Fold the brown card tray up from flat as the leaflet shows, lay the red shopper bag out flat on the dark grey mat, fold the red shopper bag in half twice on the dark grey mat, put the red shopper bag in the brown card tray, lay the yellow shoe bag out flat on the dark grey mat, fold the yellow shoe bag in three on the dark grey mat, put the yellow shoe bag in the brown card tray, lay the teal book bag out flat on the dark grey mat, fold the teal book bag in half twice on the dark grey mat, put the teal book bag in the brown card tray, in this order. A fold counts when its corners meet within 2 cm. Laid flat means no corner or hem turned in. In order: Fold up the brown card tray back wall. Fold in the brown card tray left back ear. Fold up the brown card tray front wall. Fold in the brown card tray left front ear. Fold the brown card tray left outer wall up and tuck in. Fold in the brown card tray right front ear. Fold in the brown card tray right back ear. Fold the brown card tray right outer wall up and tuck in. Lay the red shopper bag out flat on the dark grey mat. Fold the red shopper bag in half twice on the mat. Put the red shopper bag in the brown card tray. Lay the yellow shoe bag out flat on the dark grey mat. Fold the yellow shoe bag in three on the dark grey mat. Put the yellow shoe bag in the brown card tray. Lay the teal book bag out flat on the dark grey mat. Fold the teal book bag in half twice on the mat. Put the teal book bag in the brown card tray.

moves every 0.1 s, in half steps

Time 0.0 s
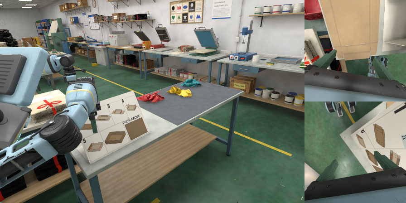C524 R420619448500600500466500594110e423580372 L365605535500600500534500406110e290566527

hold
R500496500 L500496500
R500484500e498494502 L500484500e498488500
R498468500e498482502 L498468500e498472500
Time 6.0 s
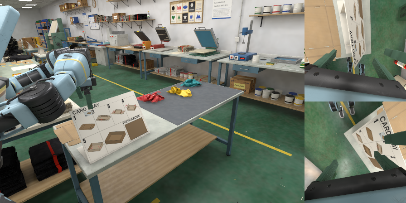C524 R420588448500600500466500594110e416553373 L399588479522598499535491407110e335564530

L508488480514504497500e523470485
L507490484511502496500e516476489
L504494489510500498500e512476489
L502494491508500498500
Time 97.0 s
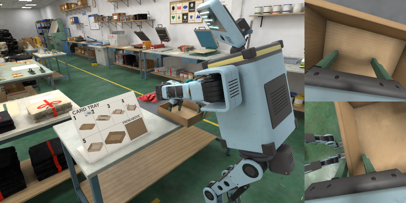C524 R579666545473594479436499577034e661607594 L534669576488598513577501564100e511597501

R510498490498500498486
R510494490
R512492487498498498490
R512490487495498497490
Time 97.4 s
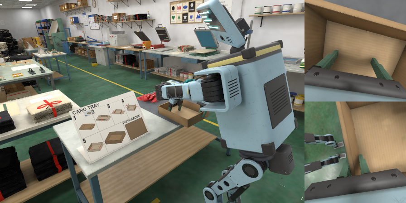C524 R580666544472594480436498577021e662607594 L534669576488599513577501564100e511597501

R510490490495498497490
R507490492495498497491
R505490495495500497493
R504492497495500497495
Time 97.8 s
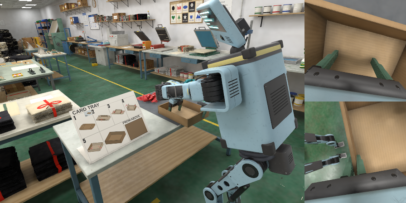C524 R581665543473594479437499577010e662607594 L534669576488598513577501564100e511597501

R504492497498498498495
R502492498498498500495
hold
hold
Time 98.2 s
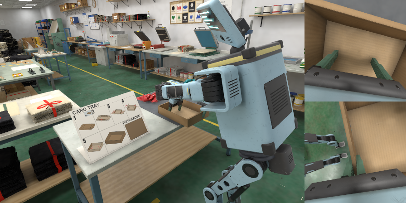C524 R581665543474594478437500577009e662607594 L535669576488598513577501564100e511597501

R505492495
R507492492500498500506
R507494492
R508498490500498500510
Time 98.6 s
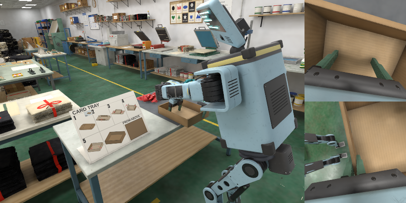C524 R581665542474594478436500577016e662607594 L535669576488599513577501564100e511597501

R510500490500498500503
R505506497500498500494
R505508497
R509512492
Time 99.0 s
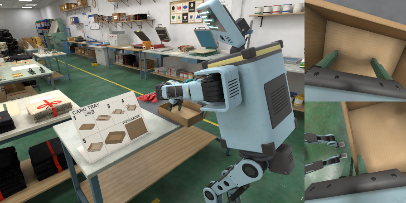C524 R581665542473594479436499577015e663607593 L535669576488598513577501564100e511597501

R509516492
R509520492
R509522492
R511522492
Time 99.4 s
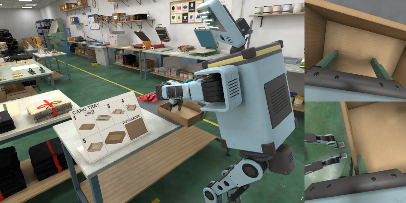C524 R581667542472594479436499577016e663608593 L535669576488598513577501564100e511597501

R509518492
hold
hold
hold
R505504497
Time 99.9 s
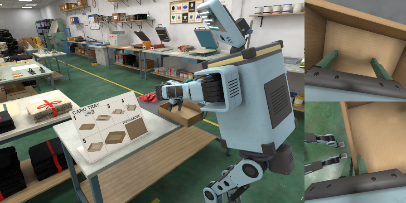C524 R581668542473594479436499577016e663608593 L535669576488598513577501564100e511597501

R500494502498498498503
R497476505e493480508
R496454509500500500500
R496434509
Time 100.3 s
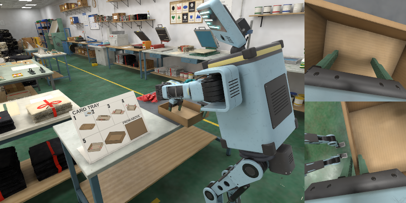C524 R581662542473594478436500577019e662605594 L535669576488598513577501564100e511597501

R497428505500500498490
R496446503
R497476505500500500490
hold
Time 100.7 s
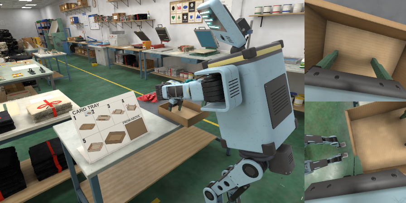C524 R581651543474594478436500577000e661600596 L535669576488598513577501564100e511597501

R499506504
R498514502
R498520502
R497522505
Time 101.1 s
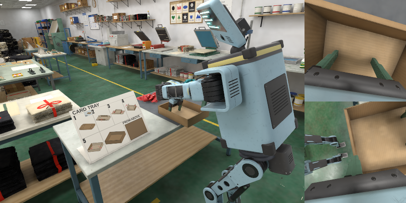C524 R581653543473594478436500577000e661601596 L535669576488598513577501564100e511597501

R497520505
R498516502
hold
hold
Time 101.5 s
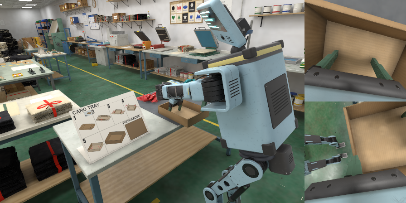C524 R581654543473594479436499577000e661601596 L535669576488598513577501564100e511597501

R498494502500500498514 L500486500
R498476502500500498526 L498444498500500498483
R496472499502500498500 L486406493502508500500
R498486492503500495522 L477402478500516502471e459442478
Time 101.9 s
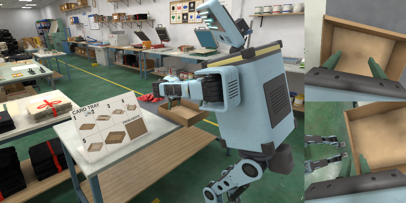C524 R580649543475594479436500577033e660600597 L533655575489598514580501560076e507591499

R496496493505500493500 L470408474498518502500e460442476
R493500497507500492503 L468412474496520503492e464446473
R491504496506500491500 L465428468495524503500
R492508493508500490500 L462446463493528506500
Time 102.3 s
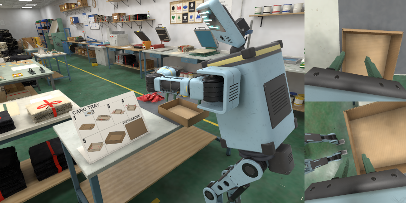C524 R579649542481597484436500577040e653599597 L525637568488598513589504546060e498580493

R492510489512500487500 L459458460491532508500
R490512490511500485500e443494493 L458464458491534508500
R488514490511500485500 L458468458491534506500
R488512492512500487500 L459470460491532508497
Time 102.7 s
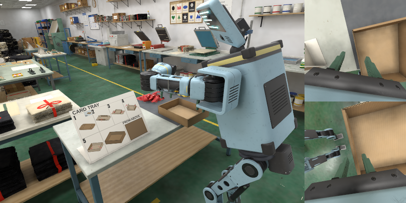C524 R577651540490599491436500577040e642598595 L517630560486598511596511525060e491574485

R492518491510500488500 L464470465491534508500
R492526493508500490500 L472474471489534508493
R494538493507500492500 L476478481489534506500
R495546495503500495500 L483482485491534506494e493480487
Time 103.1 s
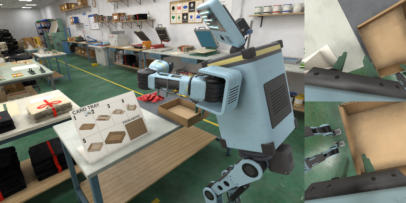C524 R575658538498600498436500577040e634600592 L510623553483598508598518494045e488570479

R495550495503500495500 L485482489491536506500e496480489
R495546495504500497487 L487484488491536506500e496486491
R497528496 L488488492493530504500e499486496
R500510498500500498478 L492494493493522504500e500494498
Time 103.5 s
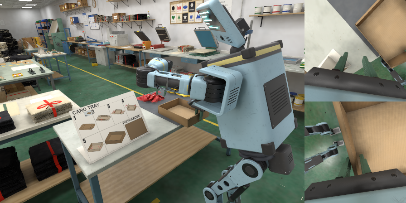C524 R574666538500600500436500577020e631605590 L507619551481598507593520469044e487566477

L495492495493520504500e500496498
R500502500500500500486 L495496495493522504500e500496500
L493494497495522503500
L493492497495520503500
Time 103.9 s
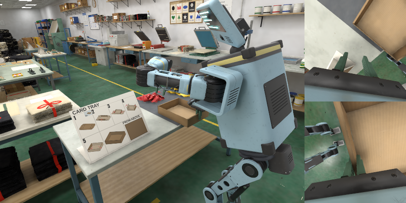C524 R574666537500600500436500577009e631605590 L506618550479598505586521454044e487565477

L495496497496512503500
hold
hold
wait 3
R502502498
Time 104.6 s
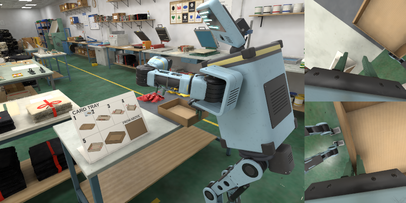C524 R574666538500600500436500577009e631605590 L506617550478598505584521451044e487564476

hold
hold
R502474498
R502448500
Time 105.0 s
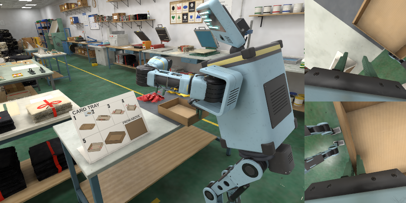C524 R574662537500600500436500577009e631604590 L506617550478598505584521451044e487564476

R504446509500510500500 L500500500498502500500
R510460516500520500500 L500500498498504500500
R514474528500532502500 L498498498498508500500
R518486535502540500500 L495498497498510500500
